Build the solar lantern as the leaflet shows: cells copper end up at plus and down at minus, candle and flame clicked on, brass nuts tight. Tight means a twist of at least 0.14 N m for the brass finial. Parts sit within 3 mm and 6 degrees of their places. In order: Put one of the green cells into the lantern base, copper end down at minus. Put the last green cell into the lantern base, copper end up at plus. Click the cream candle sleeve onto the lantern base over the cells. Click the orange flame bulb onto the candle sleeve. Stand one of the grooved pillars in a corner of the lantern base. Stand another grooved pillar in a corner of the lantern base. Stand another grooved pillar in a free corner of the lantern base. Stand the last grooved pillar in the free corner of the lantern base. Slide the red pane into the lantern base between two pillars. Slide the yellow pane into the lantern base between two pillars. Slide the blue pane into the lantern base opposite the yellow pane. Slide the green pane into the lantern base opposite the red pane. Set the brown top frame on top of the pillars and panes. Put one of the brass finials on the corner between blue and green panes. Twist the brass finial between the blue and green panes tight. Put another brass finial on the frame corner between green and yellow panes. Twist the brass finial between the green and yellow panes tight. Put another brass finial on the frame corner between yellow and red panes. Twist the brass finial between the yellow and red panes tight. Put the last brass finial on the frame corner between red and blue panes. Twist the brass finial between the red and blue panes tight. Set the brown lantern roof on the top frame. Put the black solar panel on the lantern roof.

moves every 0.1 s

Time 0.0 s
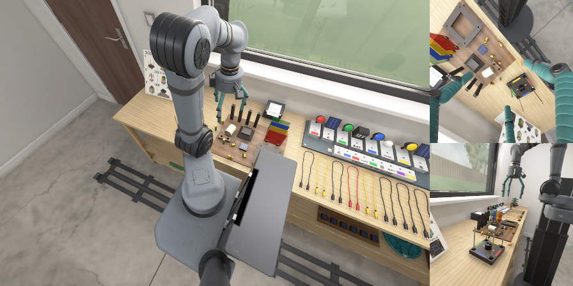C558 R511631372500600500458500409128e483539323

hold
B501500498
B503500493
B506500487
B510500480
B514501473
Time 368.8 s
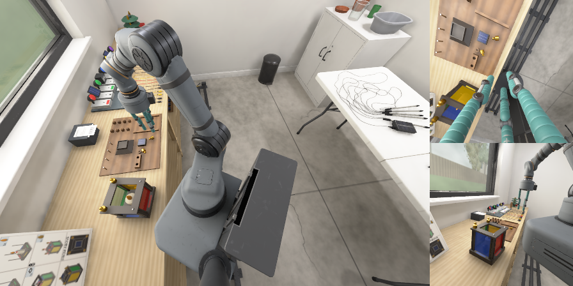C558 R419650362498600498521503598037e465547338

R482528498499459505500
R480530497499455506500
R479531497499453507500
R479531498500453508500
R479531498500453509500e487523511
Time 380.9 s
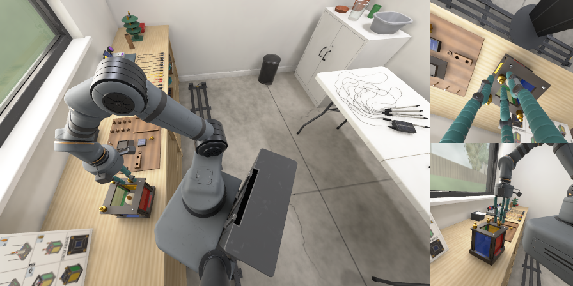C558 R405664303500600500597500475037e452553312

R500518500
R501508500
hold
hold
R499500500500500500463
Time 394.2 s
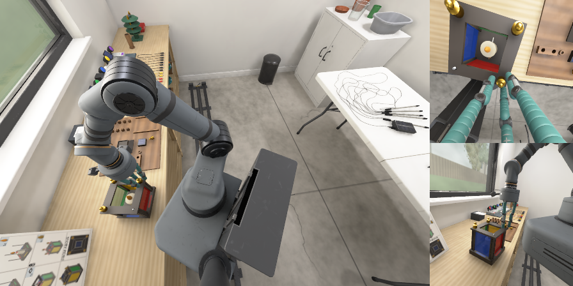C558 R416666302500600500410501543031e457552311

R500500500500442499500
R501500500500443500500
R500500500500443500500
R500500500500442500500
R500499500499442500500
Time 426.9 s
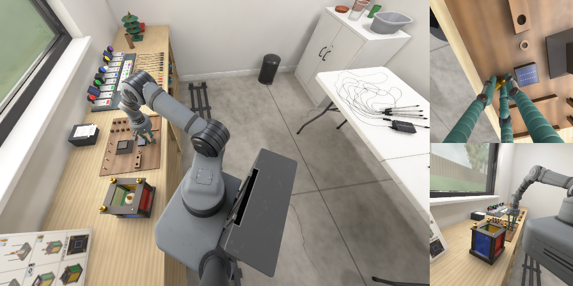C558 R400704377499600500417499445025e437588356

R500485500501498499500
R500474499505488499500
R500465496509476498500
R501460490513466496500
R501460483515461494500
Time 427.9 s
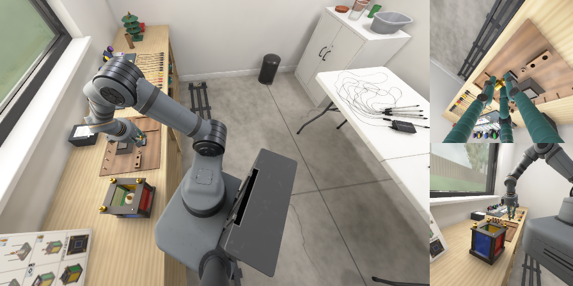C558 R401671359499591542514541410025e442561325

R501478459516463478500e492494457
R501481458516465476500
R501483458517466474500
R501485457517467472500
R502487455516469470500
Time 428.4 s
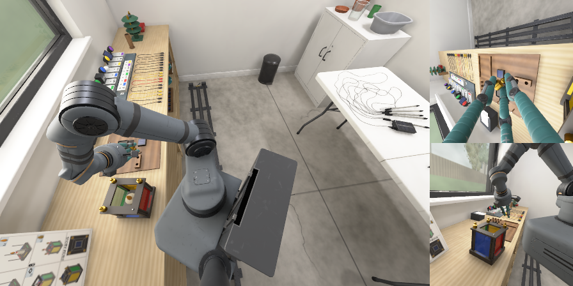C558 R402660336499574567582539458025e436559300

R502488455516471468500
R502490455516473467500
R502491455516476466500
R502492455517477464500
R502494454516479463500e483527439
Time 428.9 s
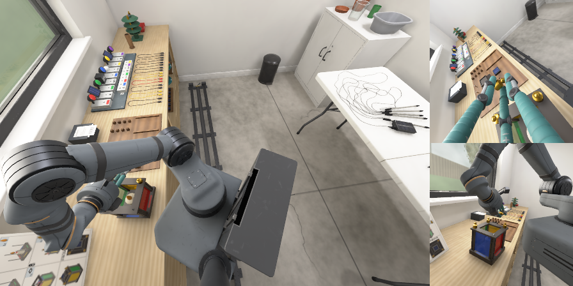C558 R403655311500550587598483510025e424567269

R502495453516482462500
R502497454516484461500
R501499454516486460500
R502501454516488459500
R502503455515491458500
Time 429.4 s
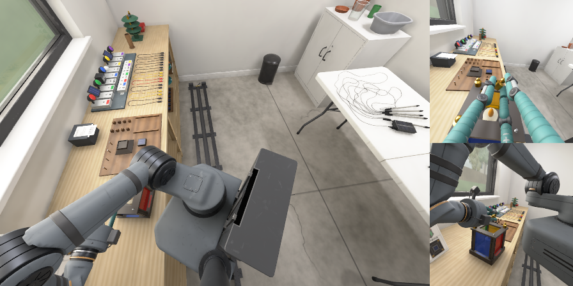C558 R405653286501521598554418517025e416584235

R502508460514494461500
R501511467512496466500
R501512480508497476500
R500510491505498485500
R500506498502499493500
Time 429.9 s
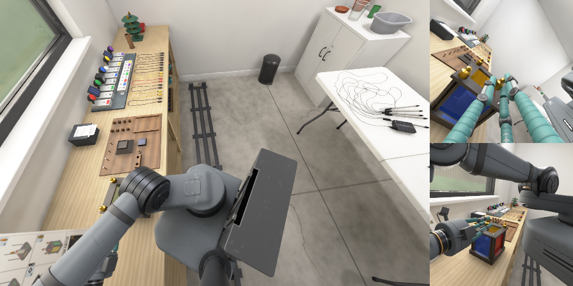C558 R405658271500500600502400500025e414602215

hold
R499500500499500499500
hold
R500500500500500500500
hold
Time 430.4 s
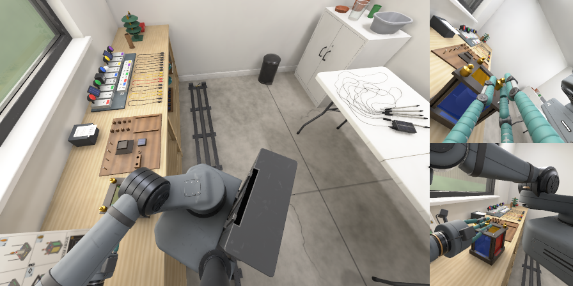C558 R405659271500500600500400500025e414603214

hold
R500505499500500503500
R501510499500500506500
R501513499500500506500
R500514500500500505500
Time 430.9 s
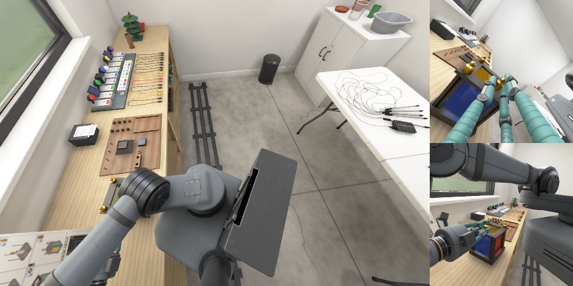C558 R405662271500500600506400500025e415607214

R500511500e500512504
R500507500e501507503
R500504501
hold
hold
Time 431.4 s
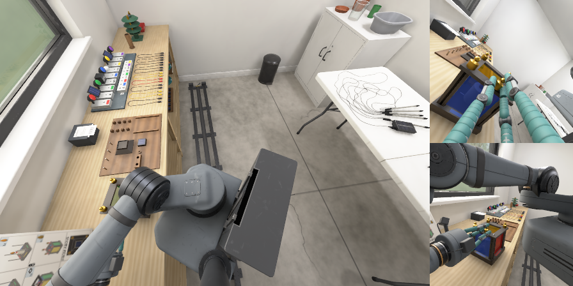C558 R405666271500500600509400500025e414611214

hold
R500500500500500500514
hold
hold
hold
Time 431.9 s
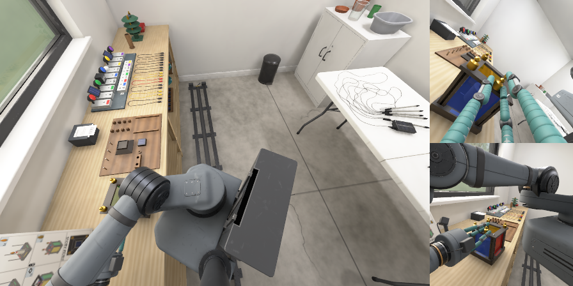C558 R405666271500500600509400500038e414611214

hold
hold
R500494500
R500486500
R500477500499500501500
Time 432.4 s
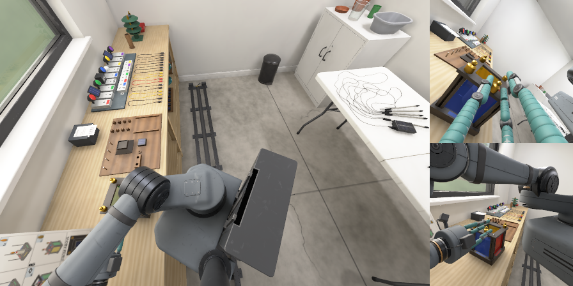C558 R405662271500500600509400500039e415608214

R500472500496500502500
R500474500485501509497
R501479500474503516500
R501480501467506520500e518424558
R500479501464509521500e522426573
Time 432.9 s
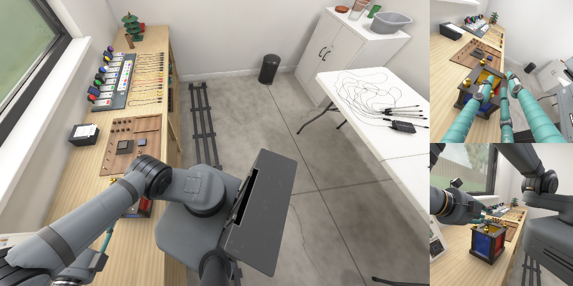C558 R405649271500542591534415540036e421575231

R500479501464512520500e525434581
R500480501465514518500
R500485503469515514500
R499492504472514510500
R499505503472515508500
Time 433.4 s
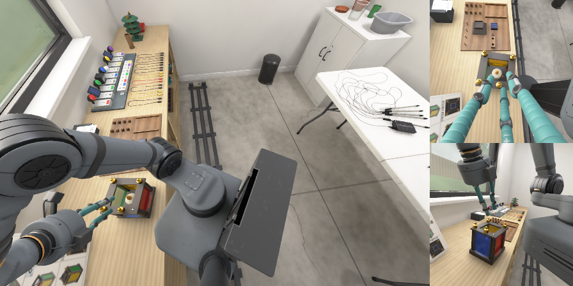C558 R405642272500587549566463565036e435548273

R499516502470517507500
R500521501470518506500
R500520499472517504500
R500514498479513502500
R499508498486508501500
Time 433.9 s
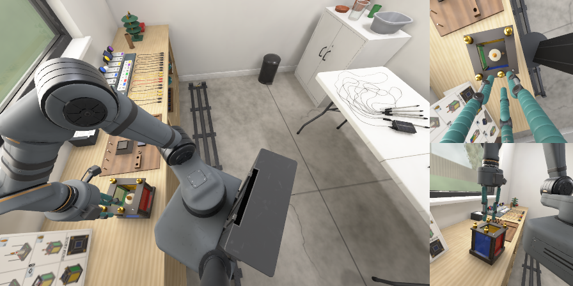C559 R405651272500600507585496553036e444544296

R499505498493504500500
hold
hold
hold
hold
R500508501499500500500
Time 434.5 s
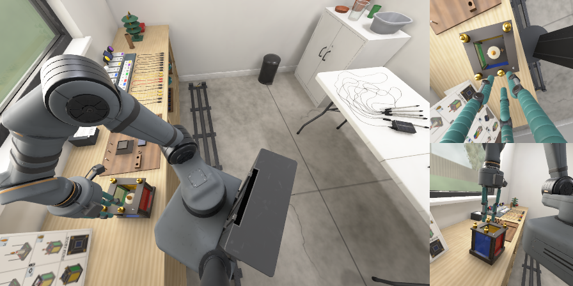C558 R405652272500600500587500550036e445544299

R499517502
R499525502499499500500
R500530501
R500526501
R500517501
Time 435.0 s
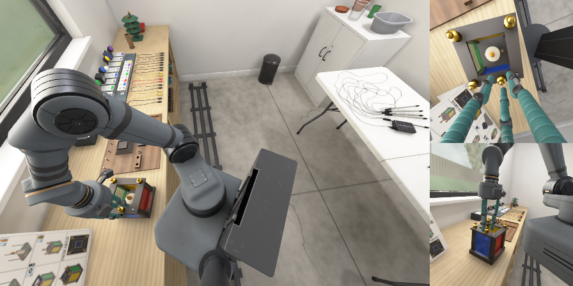C558 R405665272500600499586500550036e439548295

R500508500
hold
hold
R500500500500500501464
hold
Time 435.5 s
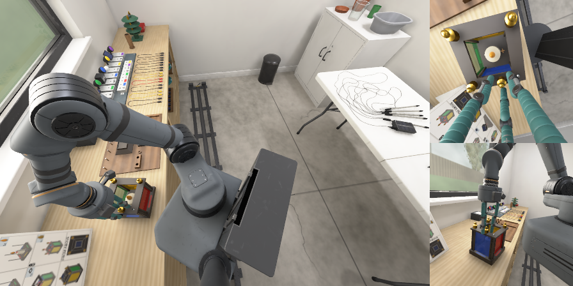C558 R405667272500600499586501550036e438549295

hold
hold
hold
hold
hold
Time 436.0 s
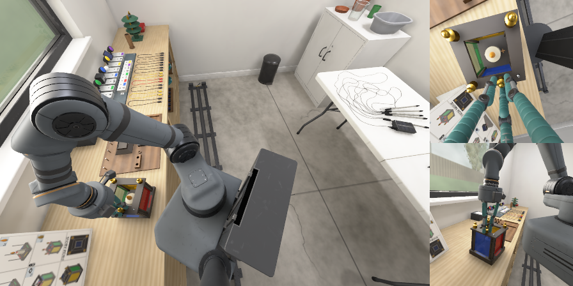C558 R405667272499600499586501550021e438549295

hold
hold
hold
R501495500
R503490500
